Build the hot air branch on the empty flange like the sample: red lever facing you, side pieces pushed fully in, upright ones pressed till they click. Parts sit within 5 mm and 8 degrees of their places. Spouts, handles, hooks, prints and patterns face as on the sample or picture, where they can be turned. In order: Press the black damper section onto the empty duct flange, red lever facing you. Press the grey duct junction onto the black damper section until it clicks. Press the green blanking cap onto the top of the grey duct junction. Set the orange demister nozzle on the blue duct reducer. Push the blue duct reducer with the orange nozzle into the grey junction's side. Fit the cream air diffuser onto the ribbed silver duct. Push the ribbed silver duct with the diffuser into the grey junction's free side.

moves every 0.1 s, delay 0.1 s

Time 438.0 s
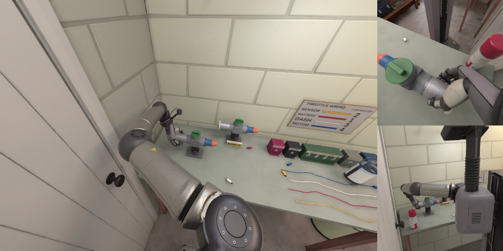C541 R491631374562571534483554417041t508512604i518565605m503566605r489565602e463570309 E443541

R503498498497500501500
R504498498495500501500
R505498498493500502500
R506498498493500502500
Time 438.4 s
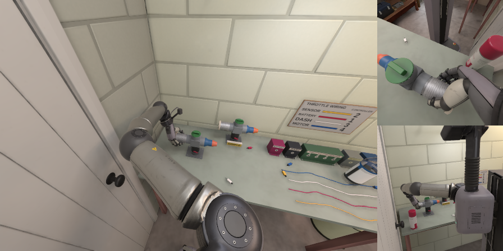C541 R491631374561572531483551415041t508512604i518565605m503566605r489565602e465570311 E443541

R506498498492500502500
R507498498492500502500
R509498498492501501500
R510498497496501500500
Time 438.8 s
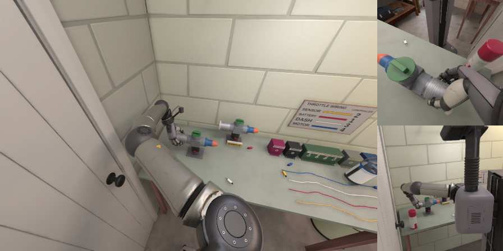C541 R492631374560576526483544412041t508512604i518565605m502566605r489565603e468571314 E443541

R511499495502501499500
R512499494508500498500
R513499493512500497500
R514499493511501496500
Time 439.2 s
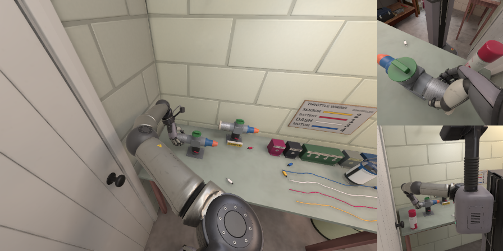C541 R493631374560576527482545412041t506512604i518565605m502566605r489566603e467570312 E443541

R515499494508501497500
R516499495
hold
Rt514544483i499478494m501486497
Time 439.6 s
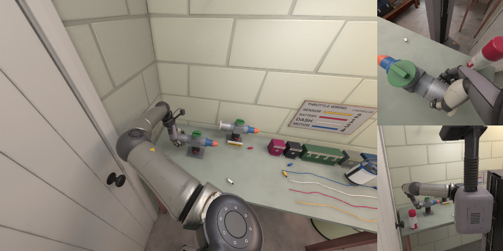C541 R494631373561572534483554417041t502511603i518564605m502566605r489566602e464569308 E443541

hold
Rt514543485m501487497
hold
hold
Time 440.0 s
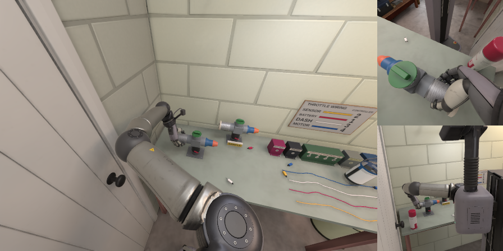C541 R494631373561572534483554418041t500511603i516564604m502566605r488566602e464569308 E443541

R512499498500502499500
R513498499501505500500
R513498500501507501500
R513498501501507502500
R513498501501507502500
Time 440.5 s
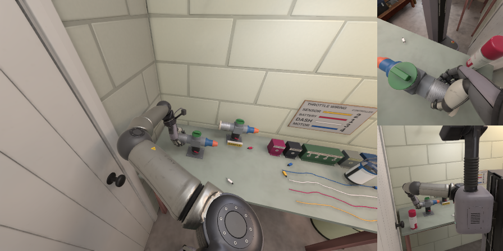C541 R495630373561573531477554419040t499512603i516564604m502566605r488567603e465568309 E443541

R513497501501506501500
Rt516544484m502485496r502493498
R510498500501501499500
R510498500500498498500
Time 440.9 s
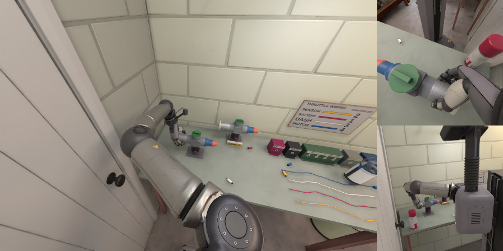C541 R495630374561574528472553420040t500513603i516565605m502568605r489569602e466568311 E443541

R510499499500495496500i501476494r501493499
R510499498500494496500
R510499498500495496500
hold
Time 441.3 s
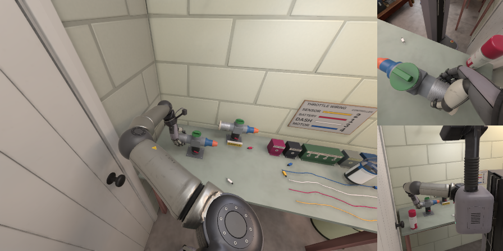C541 R495630373561572532478554419041t502513603i518565605m503567605r489568602e465569309 E443541

hold
R511499498500499498500
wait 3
R505498498500500499500t507524496i500487498m501492499r500497500
R500497498500500500500t499500500i500499500m500499500r500501500
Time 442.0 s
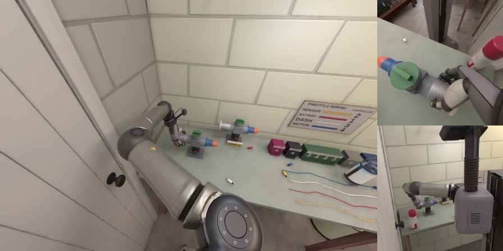C541 R495631373561572532480554418041t502512603i518565605m503567605r489568602e465569309 E443541

R499497498t500499500i500501500m500501500r500502500
R499498498t501498500i500503500m500503500r500503500
Rt501497500i500504500m500504500r500504500
Rt504491500i500508500m500508500r500507500
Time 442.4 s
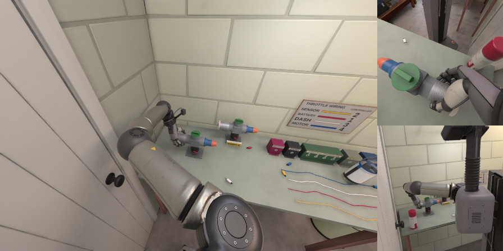C541 R494630373561572532479554418047t502509603i517568605m502570605r489571602e463569309 E443541

Rt507486500i500514500m501514500r500513500
Rt508490501i500509500m501509500r501509500
Rt506496501m501502500r501503499
R499498499t504497501i500503500m500501500r500502500
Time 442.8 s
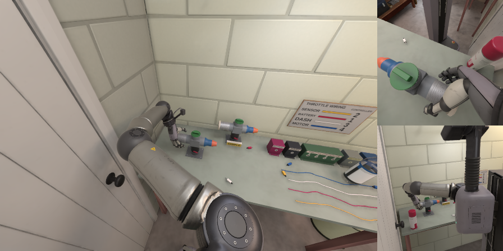C541 R493630373561572532480554418071t509497604i517580605m503582605r489582603e463569309 E443541

R493497500t503492499i500507500m500508500r500509500
R485496501r500509500
R478495501501498501500i500505499
R474494501501495502500
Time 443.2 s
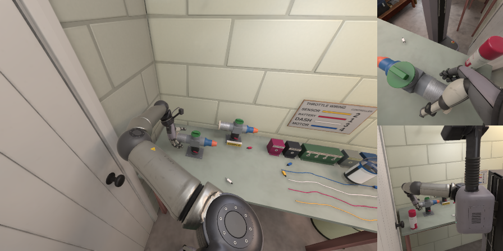C541 R491630374561572532480554418080t512490603i518587605m503588606r490589602e463569309 E443541

R471493500500488506500
R470493499500480511500
R469497499500473514500i500502499
R470503500500469516500
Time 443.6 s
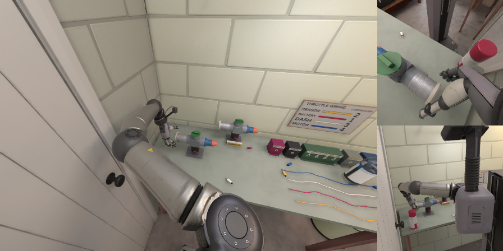C541 R480628375547577543490553415080t512489603i518587605m503589606r490590602e460566305 E443541

R471512503500467516500
R473520506500466516500
R474525509500466515500
R475527510500468514500
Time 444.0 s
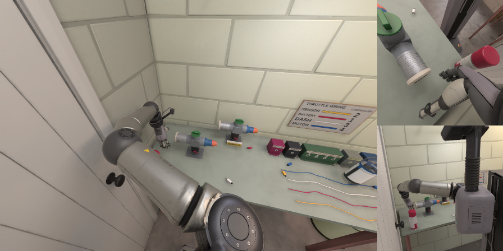C541 R470633377518583553510552415080t513489603i517585605m503589605r490590602e459563303 E443541

R479522508500473511500
R484515506500480508500
R491507502500489505500
hold
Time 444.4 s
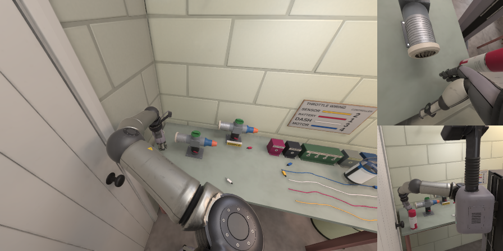C541 R463640379491583554529554421080t513489603i517585605m503589605r490590602e461564305 E443541

hold
R500499499
hold
hold
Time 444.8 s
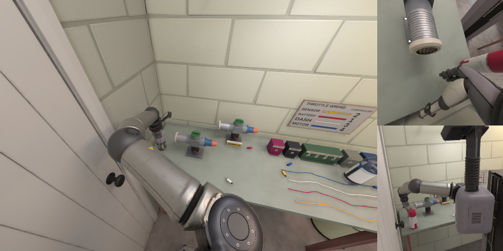C541 R462640380489583554529555422080t513489603i517586605m503589605r490590602e461564305 E443541

hold
hold
hold
hold
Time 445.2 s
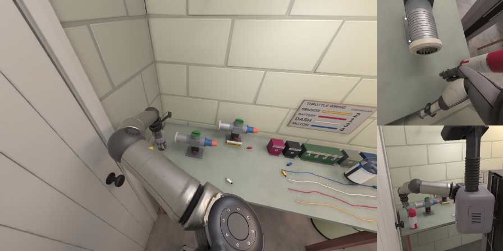C541 R462640380489583554529555422080t513489603i517586605m503589605r490590602e461564305 E443541

hold
hold
hold
hold
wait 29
done
